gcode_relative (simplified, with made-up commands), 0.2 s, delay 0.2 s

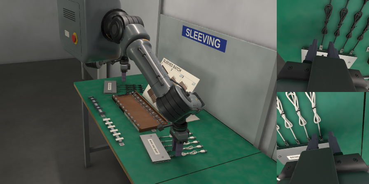R 260 -356 39, 0 0 -100, -30 -95 0, 30. L 484 504 58, 0 0 -100, -48 -88 0, 30. Base. Camera -497 -1113 809, 52 75 -41, 83 -55 4

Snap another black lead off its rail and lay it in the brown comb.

T2 G91 G1 X10.0 Y-5.3 Z-18.6
